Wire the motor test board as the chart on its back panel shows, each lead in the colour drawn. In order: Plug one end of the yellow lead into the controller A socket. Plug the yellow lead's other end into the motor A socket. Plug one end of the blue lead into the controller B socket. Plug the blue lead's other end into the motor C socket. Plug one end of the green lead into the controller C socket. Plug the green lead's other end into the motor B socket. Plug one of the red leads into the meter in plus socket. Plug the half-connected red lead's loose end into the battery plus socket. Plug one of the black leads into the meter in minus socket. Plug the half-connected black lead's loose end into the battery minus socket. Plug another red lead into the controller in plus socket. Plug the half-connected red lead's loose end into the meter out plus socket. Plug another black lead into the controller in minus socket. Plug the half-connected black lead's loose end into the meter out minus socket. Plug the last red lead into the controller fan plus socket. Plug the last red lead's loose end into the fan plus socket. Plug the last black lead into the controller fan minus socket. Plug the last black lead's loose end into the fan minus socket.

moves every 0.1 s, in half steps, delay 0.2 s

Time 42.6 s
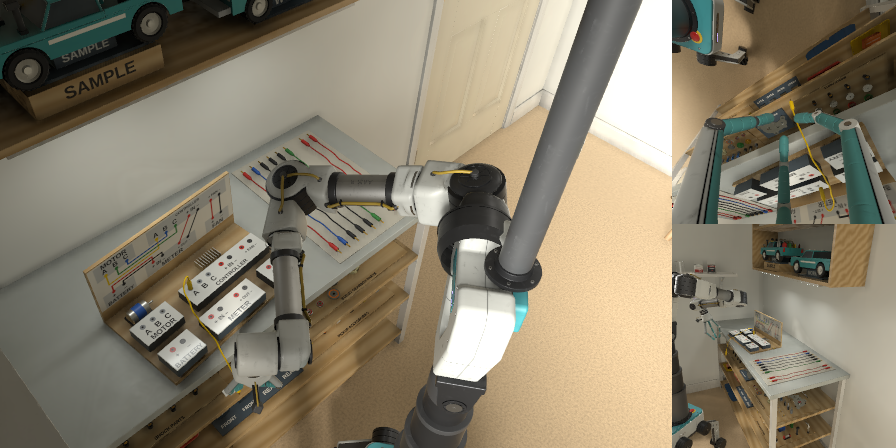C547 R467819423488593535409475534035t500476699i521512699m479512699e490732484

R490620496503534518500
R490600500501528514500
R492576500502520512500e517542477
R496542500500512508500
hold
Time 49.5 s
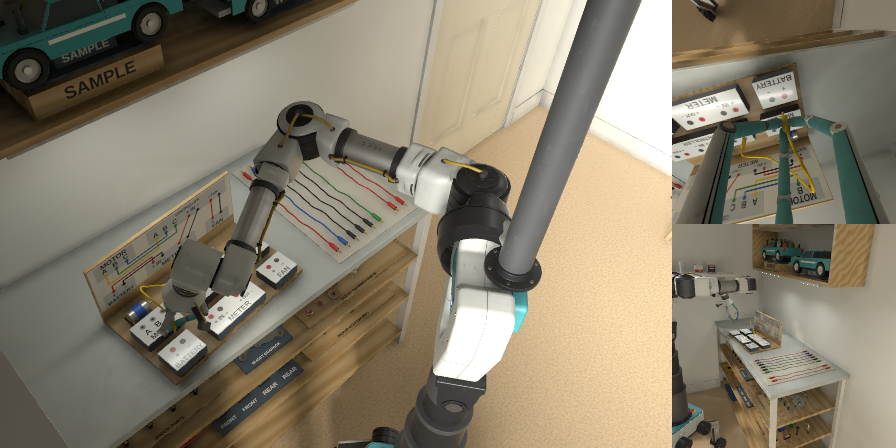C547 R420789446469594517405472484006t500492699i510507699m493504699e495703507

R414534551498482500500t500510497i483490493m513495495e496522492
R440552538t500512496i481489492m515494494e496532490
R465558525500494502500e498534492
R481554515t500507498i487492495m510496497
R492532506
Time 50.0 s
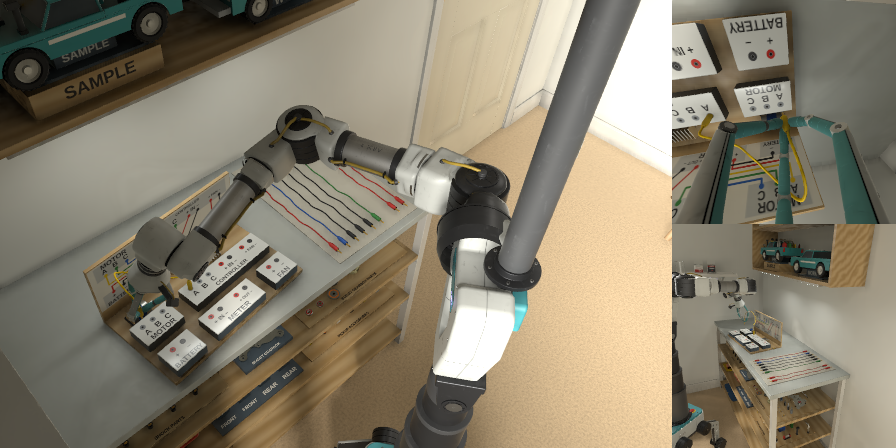C547 R403797457469594512408472473006t500492699i510507699m493505699e495707506

Ri486491494
R502502498
hold
hold
hold
hold
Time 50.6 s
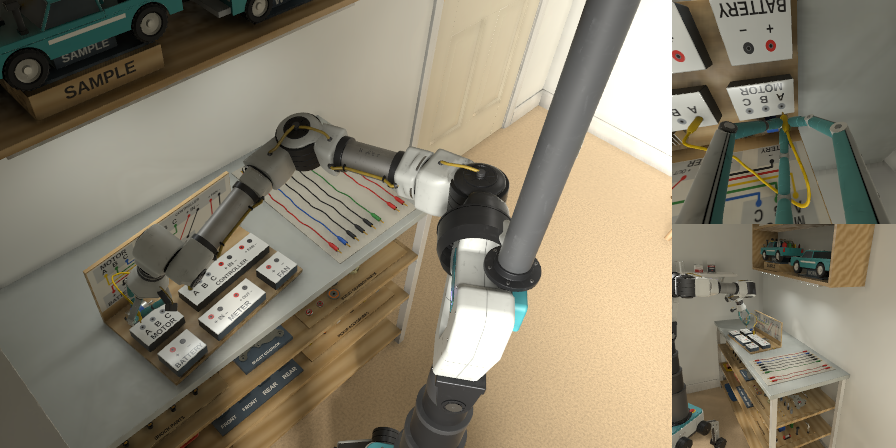C547 R401802458467594512408472473006t500492699i510507700m493505699e495710505

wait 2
R506506492
R510514490
R510518490
R504514496
R498510500
R496508502
R498506500
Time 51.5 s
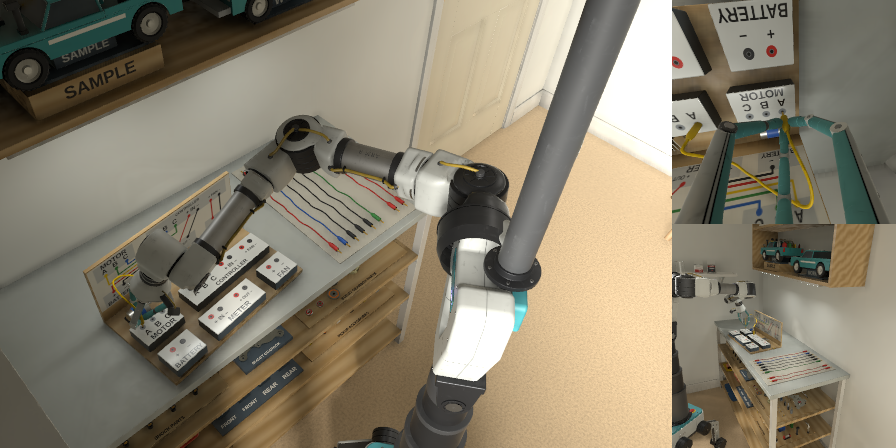C547 R402805457467594512408472473006t500492699i510507700m493505699e495712505

R500506498
R502504498i485492494m510497496
hold
hold
hold
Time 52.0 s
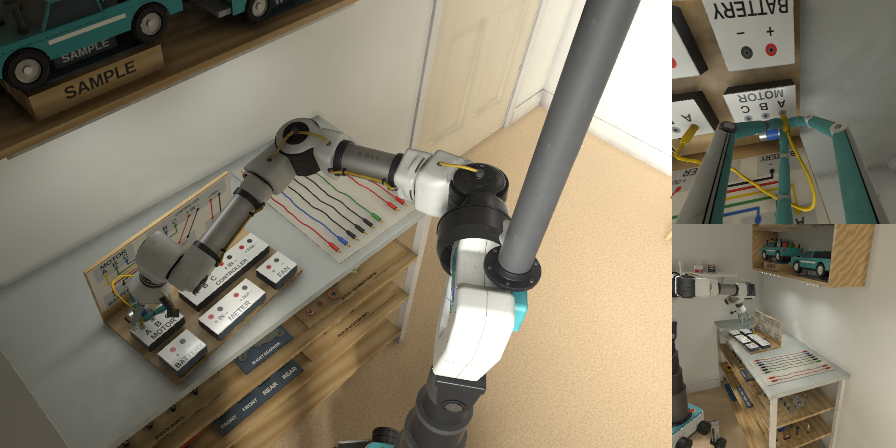C547 R402807458467594512408472473006t500492699i510507700m493505699e495713504

hold
R498496500496500488500t499509497i483490493m513496496
R496496502493500476500t499512495i480488490m516494493
R492496502489500466500i479487490m517493493
R494496500487500463500
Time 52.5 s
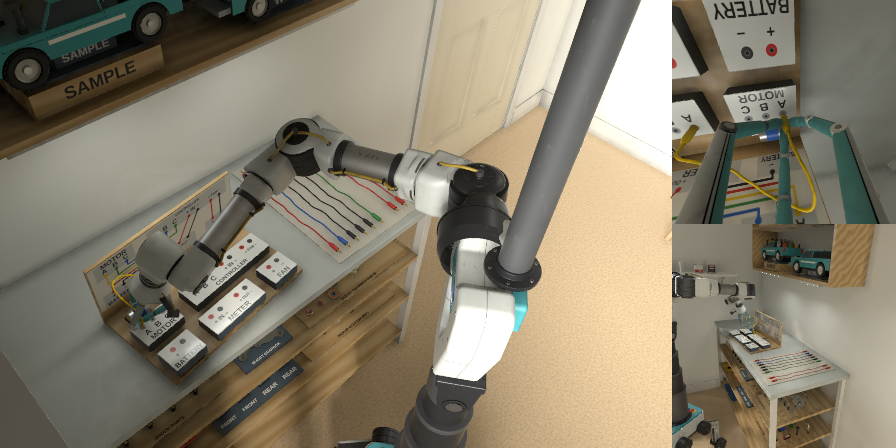C547 R402807458471595511407474473006t500492699i510507700m493505699e493712502

R494498502487500461500
R496498500487500463500
R498504498491500474500
R504510496t499513495i477485489m519493492
R506514498t499515494i475483487m522491491
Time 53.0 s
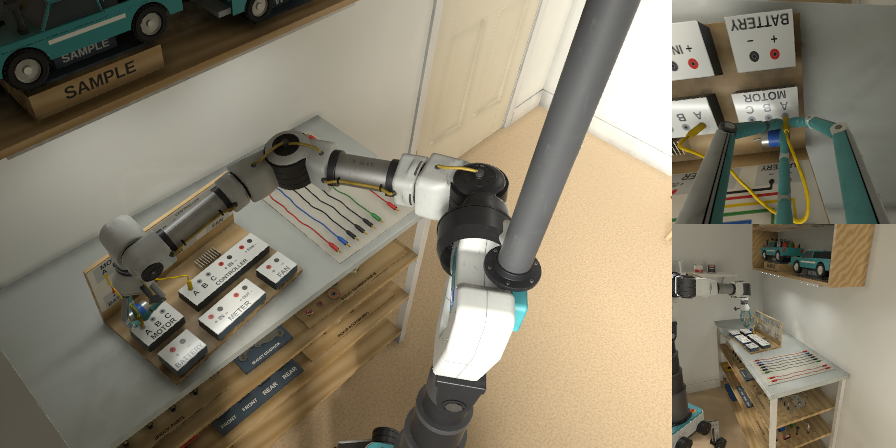C547 R401807458497600502403497475005t500493699i510508699m494504698e487713489

R508516500t499517493i472482486m524490490
R506518500t499517493
R506518500t499517493i473482486
R506522500t499517493m524491490
R506524500e498510490
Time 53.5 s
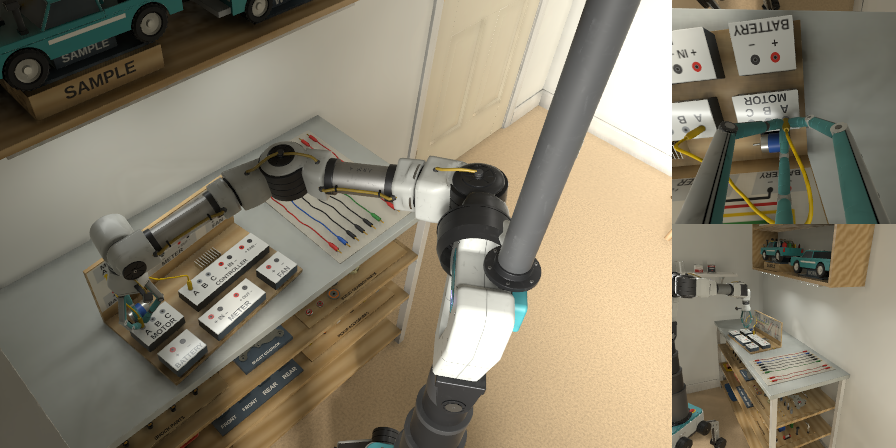C547 R401809458500600500403500475004t500493698i510508699m494504698e487715487

R506526500
R508524500t499517493m523492490
R508526500
Rt500518492i475483488m522487489
hold
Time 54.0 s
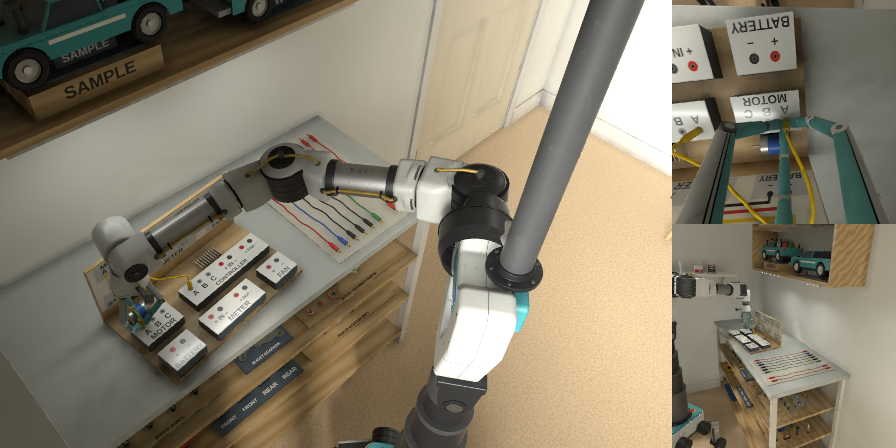C547 R402810458499600500403499475004t500494698i510508699m494504698e487715486

hold
R504516498t500509497i487491495m511494496
R504510498t500500501i500500501m500501500
R502502498500500500500t500499500i501500500m500501500
R502492498t500498500i501500500m499501500
R508464496t500498500i501500500m499501500
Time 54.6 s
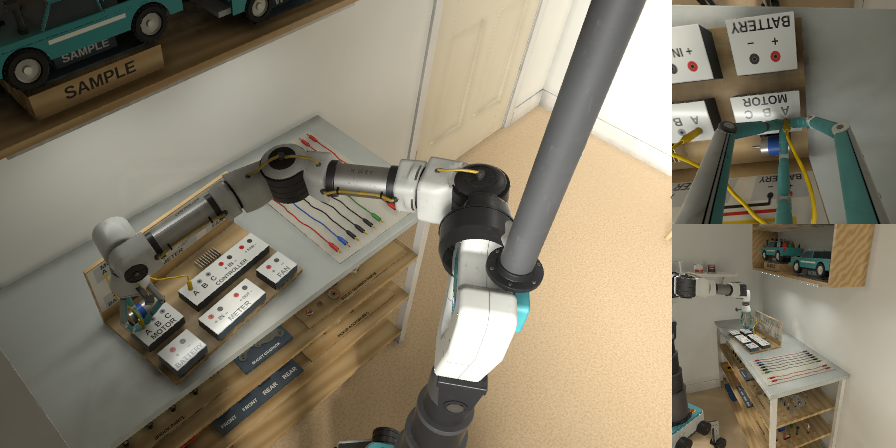C547 R402811458500600500403500475007t500493698i511510699m492504698e487716486

R522440495t500497500i501501500m499502500
R552430490i502501500m499502500e521454567
R585430487e535450589
R606432492500504498500t500497500i500499499m498501500e544452598
R616432503496510494500t500496501i500498500m497501501e552458598
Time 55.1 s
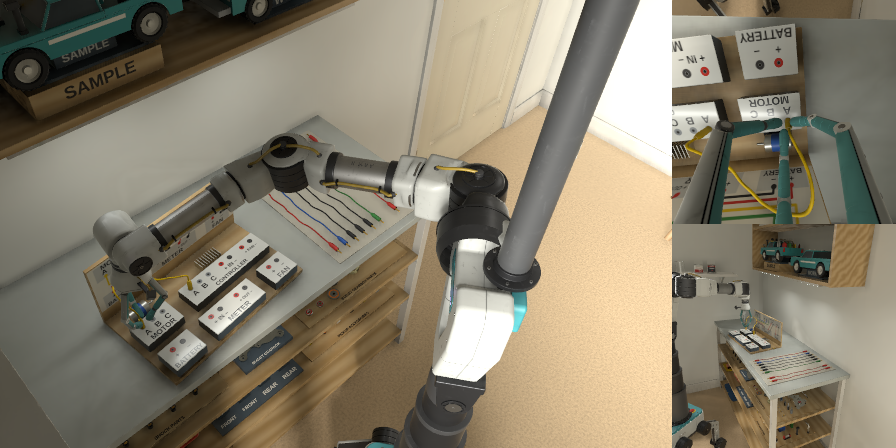C547 R406803457499600500403499475013t500490698i513511699m490506698e490709497

R615434519492518490500t500495501m497501501
R611434532489524484500t500497501m497501501
R608440548487528481500t500498501i501499501
R608448558487530479500
R607460566489530478500e577486581
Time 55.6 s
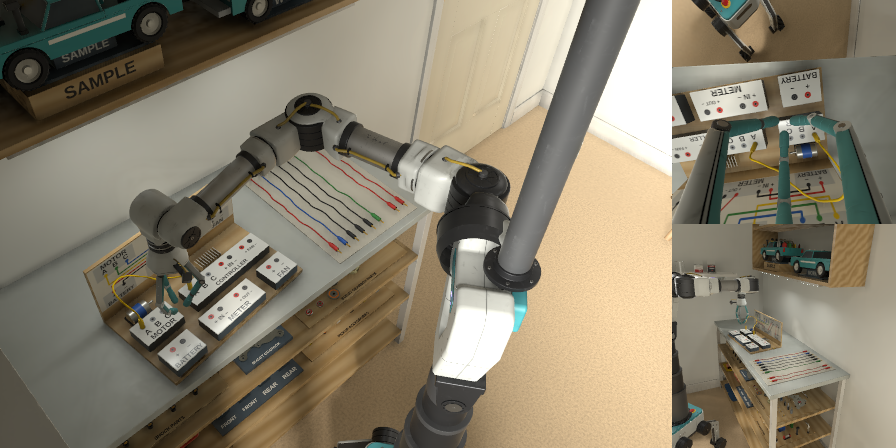C547 R430789460504600496401503485019t500484699i514509699m487508699e503701518

R607472572489530476500e579486575
R607484576489530476500
R605494580491530476500
R605498582491530476500
R605502582491530476500
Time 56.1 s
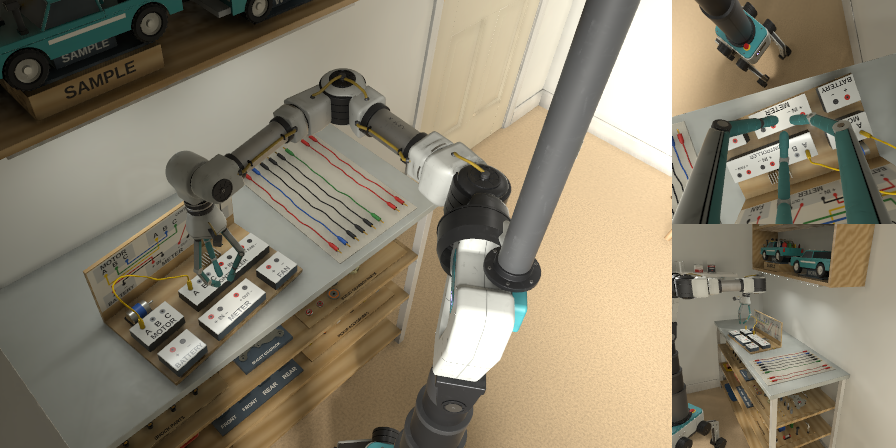C547 R454782474517597484402518506020t500483700i515508700m486508699e521698535

R601506586491530476500
R601510588493530476500e594506546
R594514592495530476500e587502537
R592520594495528476500
R588526596495526476500
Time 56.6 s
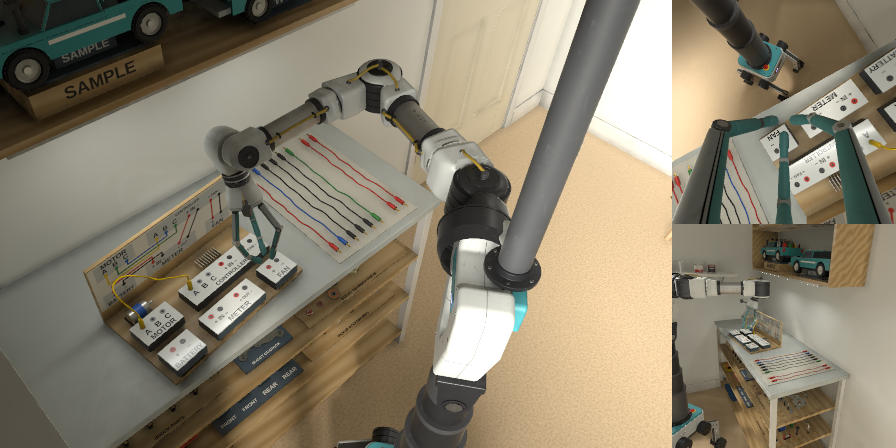C547 R476783492528592473410535526020t500483700i515508700m486508699e542700546

R584530599495526476500
R580536601497524476500
R576540603497524476500
R570546603497522476500
R566548605497522476500
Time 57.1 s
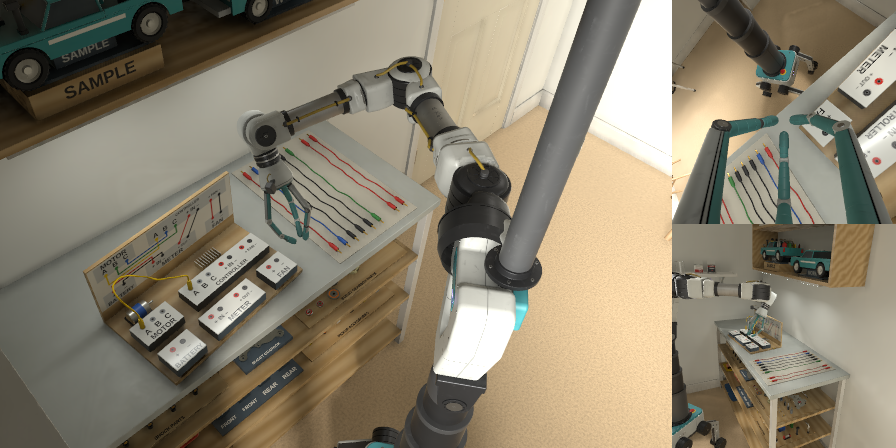C547 R495789513537585462424551541020t500483700i515508700m486508699e557703550

R566550605499520476500e502514500
R564552605499520476500
R556564592501518478500
R545576574501514482500
R528574545500508490500
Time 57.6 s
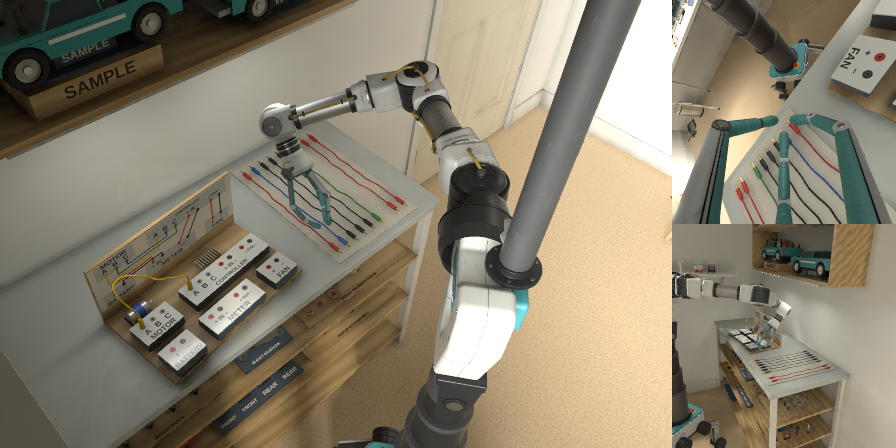C547 R510800535545576453442565550020t500483700i515508700m486508699e559706550

R517562521
R508538504
R504516498502500500500
hold
hold
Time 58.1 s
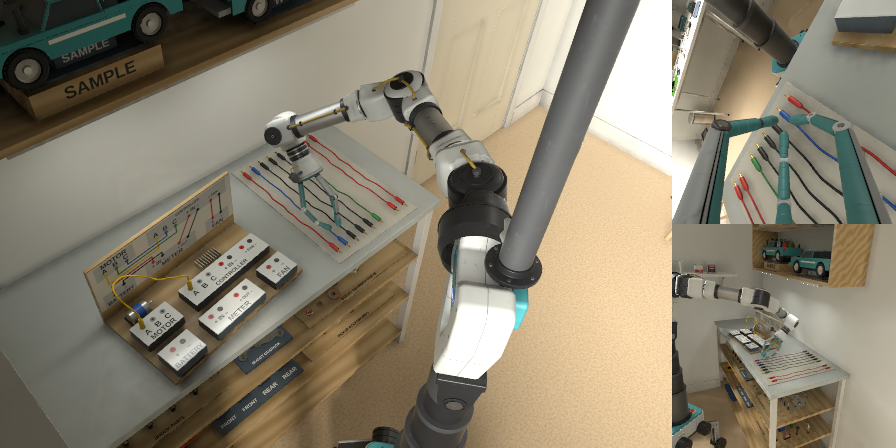C547 R515813543547573451449569552020t500483700i515508700m486508699e554711549

hold
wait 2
R510508488500502500500
R519518481500504500500
R527530473500506500500
R529532473
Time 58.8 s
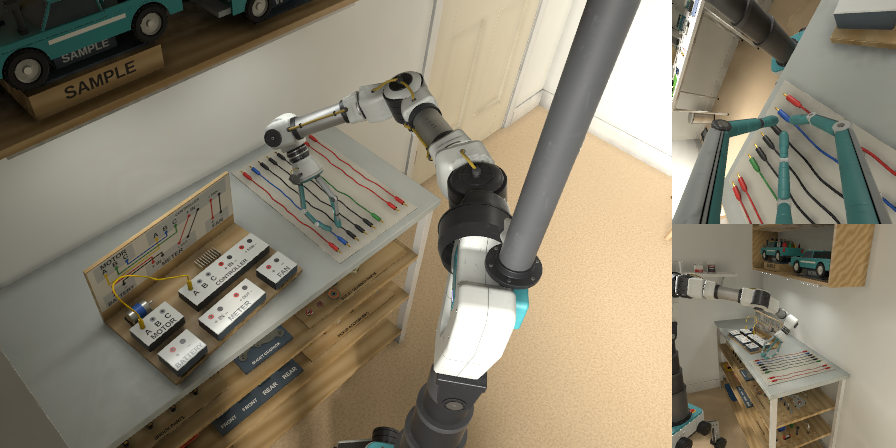C547 R516814542547573451450568553020t500483700i515508700m486508699e555712549

R525530475
R517522483
R508512488
hold
R504500496i500502500m499501501
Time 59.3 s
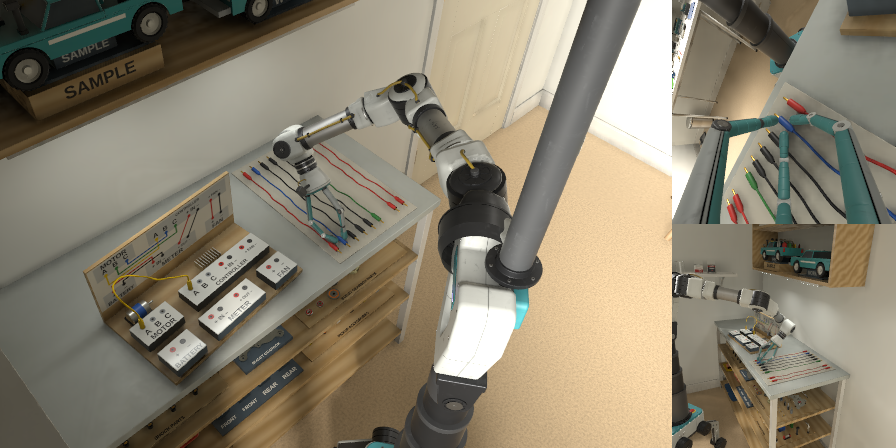C547 R520821538546573450451568554019t500483700i514507700m486508699e558713549

hold
Ri501503500
Rm499502501
Rt500506500i486494497m514493497
Ri482491493m518491493
Ri484492493
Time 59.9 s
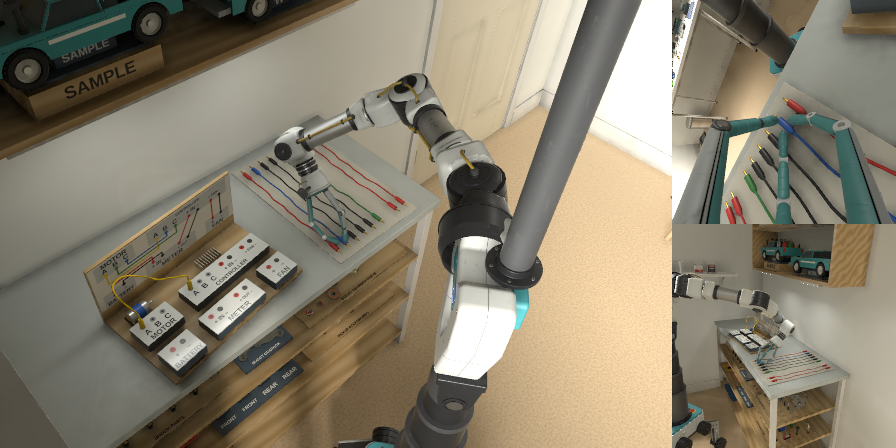C547 R520821538546573450451568554010t500487700i510505699m490504699e558713550

Ri486497494m514497494
Ri487499495m513500495
Rt500503499
Rt500504499
hold
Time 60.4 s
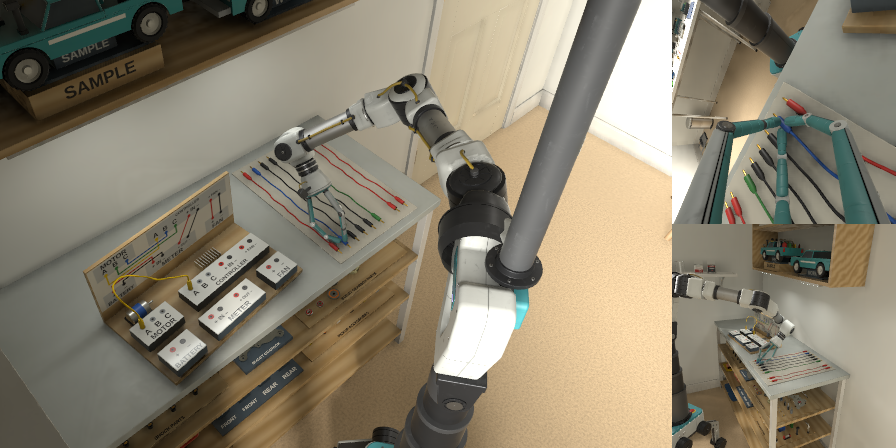C547 R520821538546573449451568554008t500489700i510503697m491502697e558713550

hold
hold
R513486484504500504500
R525478473510500508500
R540476458517500517500
R550484448525500523500
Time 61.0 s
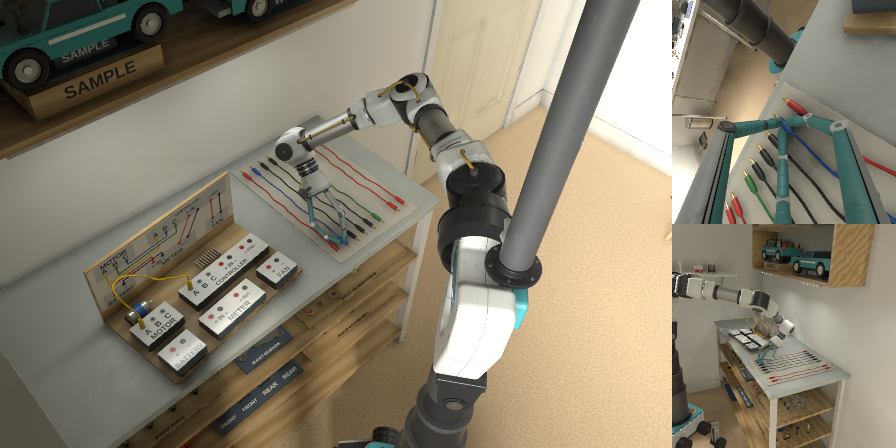C547 R522820536545575451450566555007t500490699i510503697m491503697e562711551

R554490440529500527500
R556492438531500529500
R557494436531498531500
R557496436531498531500
R552504440531498531500
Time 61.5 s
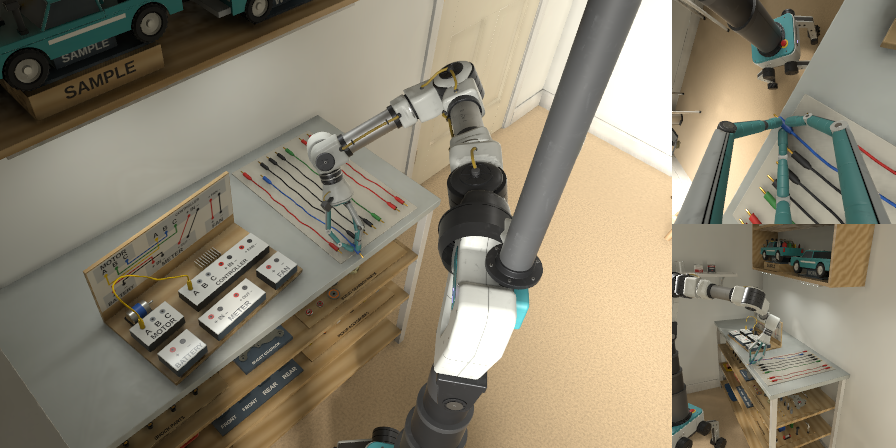C547 R533820525527592471438540567007t500490699i510503697m491503697e588704552

R546514446529500531500e585484483
R534530457527500529500e555492486
R523546469525498527500e530500493
R517560479525498525500
R515566485523498523500
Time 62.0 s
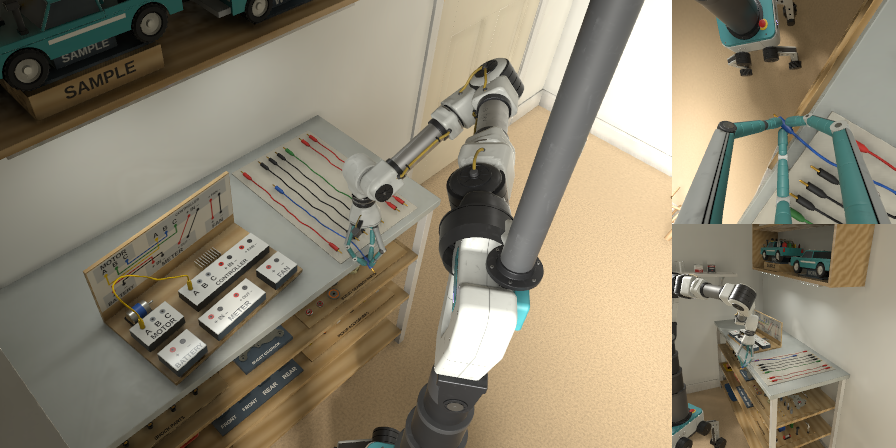C547 R539825517509599490432514572007t500490699i510503697m491503697e604700549

R513558484521498521500
R509544486515498517500
R504526490510498510500e482504507
R502512494506500506500
hold
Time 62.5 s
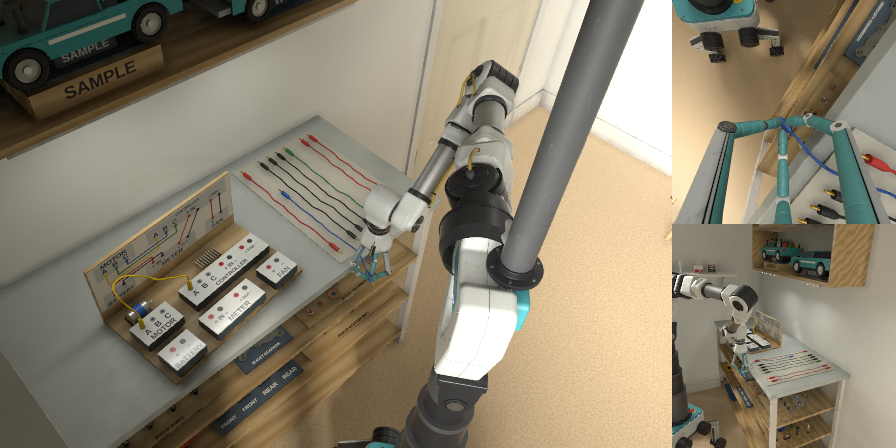C547 R540836515496600504431495572007t500491699i510503697m491503697e600703550

hold
hold
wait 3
R500498500
hold
hold
